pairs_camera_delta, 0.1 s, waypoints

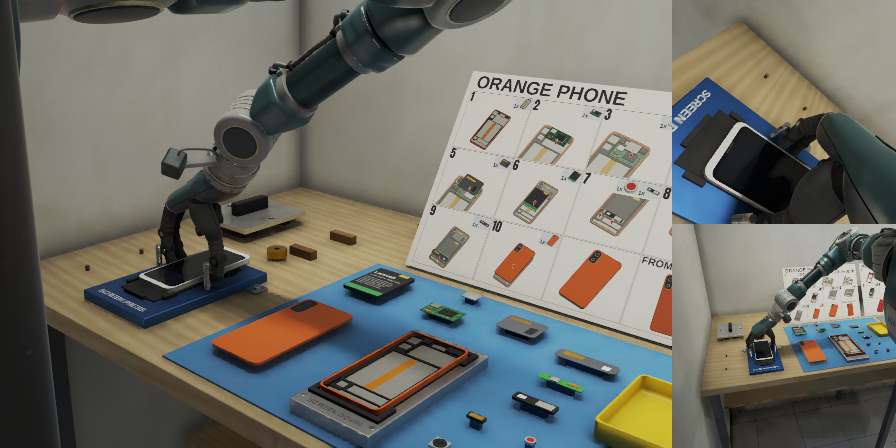R -187 51 1038, 1 94 34, -75 -22 63, 70, tips 15 4 124, 24 89 126, 6 89 125, -10 43 56, -22 42 51. Base. Camera 409, 1 -95 -31

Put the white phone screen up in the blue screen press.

position x=+0 y=+0 z=+1 rotation rx=+0.6 ry=-0.5 rz=+0.0 grip=+10 thumb thumb_x=+0 thumb_y=-5 thumb_z=+0 index index_x=+0 index_y=+5 index_z=+0 middle middle_x=+0 middle_y=+5 middle_z=+0 ring ring_x=+0 ring_y=-2 ring_z=+6 little little_x=+1 little_y=-2 little_z=+5 | base forward=+0 left=-1 turn_left=+0.0
